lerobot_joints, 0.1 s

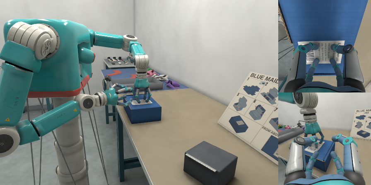R joints -22 20 -39 135 -8 -16 148, 319 -73 971, 82 57 -2, 36 -56 -75, 53, tips 0 -33 123, 33 0 123, 0 33 123, -33 0 123. L joints 80 30 -88 99 80 -75 -40, 403 61 891, 2 1 -100, 58 81 2, 47, tips 0 30 123, 30 0 123, 0 -30 123, -29 0 123. Torso joints 495. Base. Camera 299 -905 1229, 9 95 -29, 100 -9 0
{"right_j1.pos": -21.9, "right_j2.pos": 19.9, "right_j3.pos": -39.3, "right_j4.pos": 134.9, "right_j5.pos": -8.2, "right_j6.pos": -16.5, "right_j7.pos": 147.9, "right_grip.pos": 42, "right_thumb_x.pos": 0.0, "right_thumb_y.pos": -33.1, "right_thumb_z.pos": 122.9, "right_index_x.pos": 33.3, "right_index_y.pos": 0.0, "right_index_z.pos": 123.4, "right_middle_x.pos": 0.0, "right_middle_y.pos": 33.1, "right_middle_z.pos": 122.9, "right_ring_x.pos": -33.3, "right_ring_y.pos": 0.0, "right_ring_z.pos": 123.0, "left_j1.pos": 80.1, "left_j2.pos": 29.8, "left_j3.pos": -87.6, "left_j4.pos": 98.6, "left_j5.pos": 79.8, "left_j6.pos": -75.1, "left_j7.pos": -39.8, "left_grip.pos": 37, "left_thumb_x.pos": 0.0, "left_thumb_y.pos": 29.9, "left_thumb_z.pos": 122.8, "left_index_x.pos": 30.2, "left_index_y.pos": 0.0, "left_index_z.pos": 123.2, "left_middle_x.pos": 0.0, "left_middle_y.pos": -30.1, "left_middle_z.pos": 123.0, "left_ring_x.pos": -29.5, "left_ring_y.pos": 0.0, "left_ring_z.pos": 122.7, "t1.pos": 495.2, "forward.pos": 0.0, "left.pos": 0.0, "turn_left.pos": 0.0}

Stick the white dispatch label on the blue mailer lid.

{"right_j1.pos": -22.0, "right_j2.pos": 20.6, "right_j3.pos": -38.4, "right_j4.pos": 134.7, "right_j5.pos": -7.8, "right_j6.pos": -14.6, "right_j7.pos": 148.1, "right_grip.pos": 42, "right_thumb_x.pos": 0.0, "right_thumb_y.pos": -33.2, "right_thumb_z.pos": 122.9, "right_index_x.pos": 32.7, "right_index_y.pos": 0.0, "right_index_z.pos": 123.3, "right_middle_x.pos": 0.0, "right_middle_y.pos": 33.3, "right_middle_z.pos": 122.8, "right_ring_x.pos": -33.6, "right_ring_y.pos": 0.0, "right_ring_z.pos": 122.9, "left_j1.pos": 79.4, "left_j2.pos": 29.4, "left_j3.pos": -88.2, "left_j4.pos": 97.7, "left_j5.pos": 79.5, "left_j6.pos": -74.7, "left_j7.pos": -40.3, "left_grip.pos": 37, "left_thumb_x.pos": 0.0, "left_thumb_y.pos": 30.2, "left_thumb_z.pos": 123.0, "left_index_x.pos": 29.7, "left_index_y.pos": 0.0, "left_index_z.pos": 123.1, "left_middle_x.pos": 0.0, "left_middle_y.pos": -30.3, "left_middle_z.pos": 123.2, "left_ring_x.pos": -30.5, "left_ring_y.pos": 0.0, "left_ring_z.pos": 123.7, "t1.pos": 495.0, "forward.pos": 0.0, "left.pos": 0.0, "turn_left.pos": 0.0}
